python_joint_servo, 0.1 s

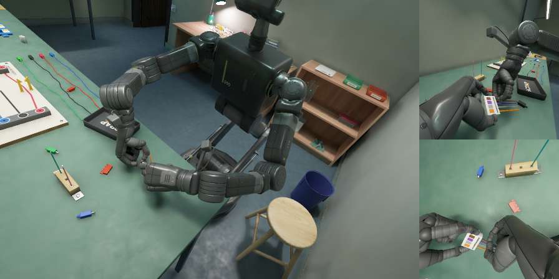R joints 83 9 -60 59 78 -88 80, 587 43 48, -50 64 -59, 64 -20 -75, 0, tips 16 40 105, 19 51 107, 7 45 63, -11 43 56, -22 42 51. L joints 53 25 -23 80 87 -66 -3, 599 81 70, -19 -72 -67, -84 48 -27, 26, tips 11 -17 124, 14 -72 125, 7 -45 62, -10 -44 55, -22 -42 51. Torso joints 177. Base. Camera 859 400 597, -65 -37 -66, -66 71 24
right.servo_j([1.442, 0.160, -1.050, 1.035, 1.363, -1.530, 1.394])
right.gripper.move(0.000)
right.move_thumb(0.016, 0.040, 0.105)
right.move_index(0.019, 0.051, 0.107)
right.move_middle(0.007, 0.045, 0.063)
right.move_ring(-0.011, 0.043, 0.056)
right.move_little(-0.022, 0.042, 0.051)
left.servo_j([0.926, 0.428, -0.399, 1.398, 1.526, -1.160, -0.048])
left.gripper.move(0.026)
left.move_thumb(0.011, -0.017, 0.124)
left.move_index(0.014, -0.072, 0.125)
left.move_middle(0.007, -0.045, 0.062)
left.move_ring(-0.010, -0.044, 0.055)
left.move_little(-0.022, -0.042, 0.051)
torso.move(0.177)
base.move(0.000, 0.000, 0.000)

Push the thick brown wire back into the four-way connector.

right.servo_j([1.450, 0.143, -1.050, 1.020, 1.363, -1.524, 1.393])
right.move_thumb(0.021, 0.056, 0.094)
right.move_index(0.022, 0.037, 0.098)
right.move_middle(0.007, 0.045, 0.064)
right.move_ring(-0.011, 0.043, 0.057)
right.move_little(-0.022, 0.041, 0.052)
left.servo_j([0.917, 0.422, -0.406, 1.408, 1.524, -1.156, -0.043])
left.gripper.move(0.011)
left.move_thumb(0.017, -0.046, 0.117)
left.move_index(0.019, -0.046, 0.118)
left.move_little(-0.022, -0.042, 0.050)
